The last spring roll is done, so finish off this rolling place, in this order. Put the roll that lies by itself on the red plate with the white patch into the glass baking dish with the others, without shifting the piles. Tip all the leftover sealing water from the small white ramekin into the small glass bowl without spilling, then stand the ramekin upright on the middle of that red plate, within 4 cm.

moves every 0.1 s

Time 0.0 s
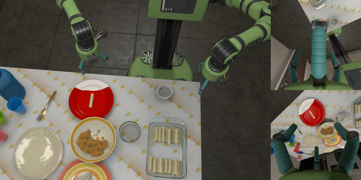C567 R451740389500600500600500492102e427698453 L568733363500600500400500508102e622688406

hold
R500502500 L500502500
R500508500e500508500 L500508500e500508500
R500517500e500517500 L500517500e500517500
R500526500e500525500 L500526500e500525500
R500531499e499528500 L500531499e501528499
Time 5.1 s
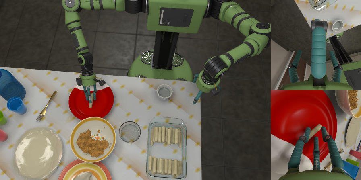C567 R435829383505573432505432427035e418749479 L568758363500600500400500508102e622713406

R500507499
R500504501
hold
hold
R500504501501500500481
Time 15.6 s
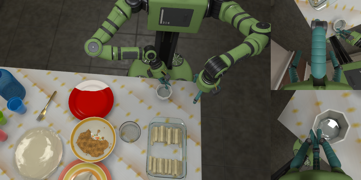C567 R540819399544579457450481416009e445766426 L568758363500600500400500508102e622713406

R484470464501518499500e499480494
R482480460501520499500e503486494
R482488458501521499500e504491494
R481494459501521499500e505497495
R481495459500522500500e507498493
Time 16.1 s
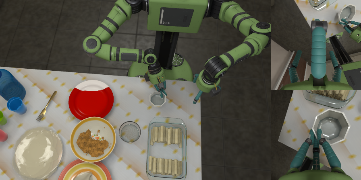C567 R532810381530579447426485434009e446760423 L568758363500600500400500508102e622713406

R481496460501522500500e509499492
R482496459501522499500e511499491
R481496459501521499500e512499491
R481495460500521499500e513497490
R481495460501521499500
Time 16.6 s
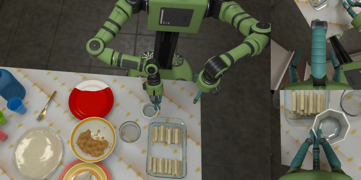C567 R524808363512580442408487463009e451759419 L568758363500600500400500508102e622713406

R481496461501522499500
R482496460501522499500
R482496462501521498500
R484494466503519494500
R485493472504516490500
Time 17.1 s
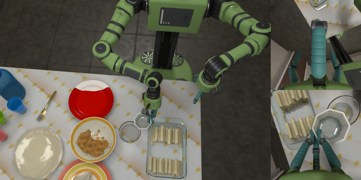C567 R516807345496582443401491495009e459758415 L568758363500600500400500508102e622713406

R490493481505511487500
R493495489505507486500
R496496495504504488500
R497496498503503490500
hold
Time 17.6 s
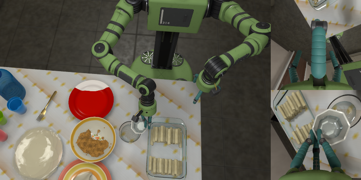C567 R512804339506586450401511507009e457759415 L568758363500600500400500508102e622713406

R500499500
hold
hold
hold
hold
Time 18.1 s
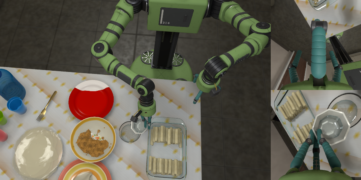C567 R512804339507586450401513508009e457759415 L568758363500600500400500508102e622713406

hold
R500499500
hold
hold
R498499499502501496500
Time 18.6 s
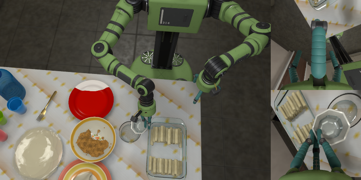C567 R512804339507586450401513508009e457759415 L568758363500600500400500508102e622713406

R497498498503503491500
R494498496504505485500
R493498495505505481500
R492498494505505480500
R490498494505506480500
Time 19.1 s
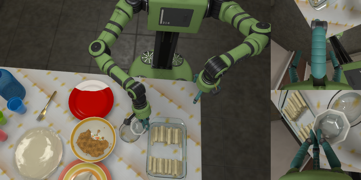C567 R510804337524586455407534515009e454761418 L568758363500600500400500508102e622713406

R490497495504506481500
R490497495503505481500
R490497496503505482500
R489497496503505482500
R489497496503505483500
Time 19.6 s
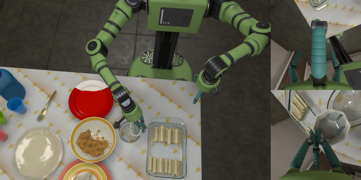C567 R505803335545578457423558526009e450765422 L568758363500600500400500508102e622713406

R489496496502505483500
R488497497502505483500
R487496497501505483500
R488497497501505482500
R488497498501505482500
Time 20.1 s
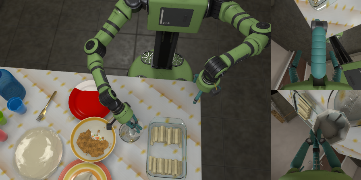C567 R500801333562565455444576533009e447770426 L568758363500600500400500508102e622713406

R487498498501505482500
R486497498501505482500
R485497499501505481500
R484498500500505480500
R484499500499505479500
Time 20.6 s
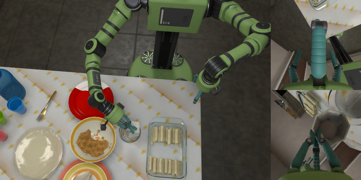C567 R494800333574545451471588538009e446776431 L568758363500600500400500508102e622713406

R484499500499506479500
R486499500499505482500
R489499500500504485500
R494499501500502491500
hold
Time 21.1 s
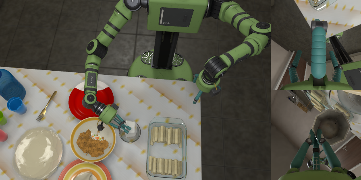C567 R488800333580524445498592538009e447782434 L568758363500600500400500508102e622713406

R500500500
hold
hold
hold
hold
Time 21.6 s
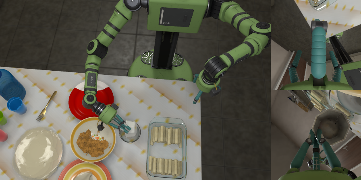C567 R488800333580524445499592538009e447783434 L568758363500600500400500508102e622713406

hold
hold
hold
hold
hold
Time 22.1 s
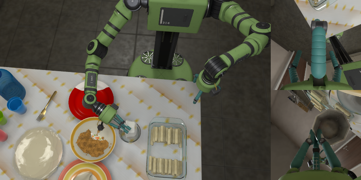C567 R488800333580524445499592538009e447783434 L568758363500600500400500508102e622713406

R503499501500499504500
R508498501500498509500
R513496501500497517500
R518496502500496523500
R520495503500495529500
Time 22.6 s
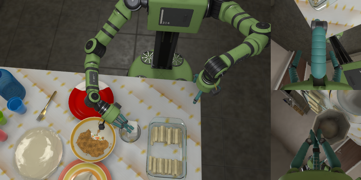C567 R492799333576538448481591538009e445778433 L568758363500600500400500508102e622713406

R519496506500494532500
R510498510500495534500
R499501517500495535500
R484506525499496535500
R471511533499496535500
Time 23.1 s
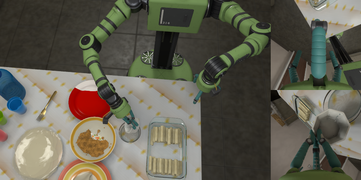C567 R495799339550572452434568533009e440765431 L569758363500600500400500508102e622713406

R458516540499497534500
R450518544498498533500
R445519546498498533500
R444519547498498533500
R444519547498498533500
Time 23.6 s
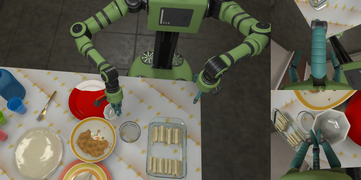C567 R473807358508586450408526529009e429760445 L568758363500600500400500508102e622713406

R444520546498498532500
R447520544498499530500
R451522540499499527500
R462527532499499519500
R473532523500499511500
